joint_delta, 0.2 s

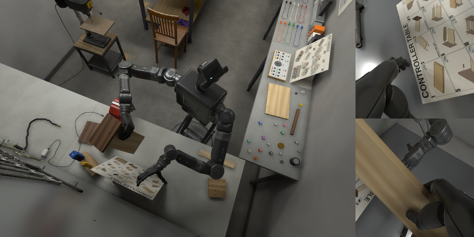R joints 84 66 -67 120 75 -27 -61, 518 -163 404, 97 13 -21, -13 99 1, 8, tips 20 39 124, 25 64 125, 5 61 124, -12 57 121, -28 60 109. L joints 63 26 -53 108 13 -84 -13, 588 133 280, 65 55 -53, -66 75 -4, 96, tips 15 30 112, 21 -124 112, 4 -124 113, -13 -125 109, -29 -121 89. Torso joints 375. Base. Camera 545 297 1380, -30 -27 -91, -65 76 -1

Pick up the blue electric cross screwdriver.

R506531508518440493480492t501541474i495475490m500489495r500497499l500500500 L500500500501500500500500t500500500i500501499r500500500l500500500 B500500500
